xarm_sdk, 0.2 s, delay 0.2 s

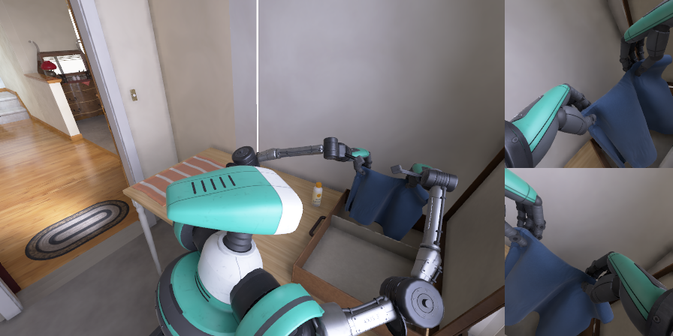R 784 -94 287, 32 28 -90, 81 42 42, 3, tips 19 42 122, 22 62 126, 5 59 125, -12 56 120, -27 55 110. L 731 55 288, 41 -11 -90, -91 4 -42, 3, tips 17 -41 123, 19 -61 126, 3 -57 125, -12 -52 121, -27 -54 109. Base. Camera -83 -392 785, 47 73 -50, 84 -55 -1
right.set_servo_cartesian([784.3, -93.7, 287.0, 155.3, -5.4, 119.9])
right.set_gripper_position(27)
right.move_thumb(18.8, 42.2, 122.0)
right.move_index(22.5, 61.7, 126.3)
right.move_middle(4.8, 58.7, 124.5)
right.move_ring(-12.3, 55.5, 120.4)
right.move_little(-27.2, 54.9, 109.5)
left.set_servo_cartesian([730.8, 55.4, 288.1, -155.2, -5.0, -94.8])
left.set_gripper_position(25)
left.move_thumb(17.2, -41.4, 122.8)
left.move_index(19.2, -61.0, 126.1)
left.move_middle(2.9, -57.5, 124.9)
left.move_ring(-12.1, -51.8, 121.3)
left.move_little(-27.4, -54.3, 109.5)
base.move(0.0, 0.0, 0.0)

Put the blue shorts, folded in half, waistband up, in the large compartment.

right.set_servo_cartesian([775.9, -96.7, 281.3, 156.0, -5.5, 119.9])
right.set_gripper_position(0)
right.move_thumb(19.3, 68.6, 107.9)
right.move_index(19.9, 39.0, 116.9)
right.move_middle(4.3, 51.4, 121.4)
right.move_ring(-12.1, 53.6, 119.6)
right.move_little(-27.1, 54.8, 109.5)
left.set_servo_cartesian([722.4, 52.4, 282.4, -155.9, -5.4, -94.8])
left.set_gripper_position(0)
left.move_thumb(19.1, -69.9, 107.5)
left.move_index(20.1, -39.2, 117.5)
left.move_middle(4.0, -48.4, 120.5)
left.move_ring(-12.0, -47.5, 119.5)
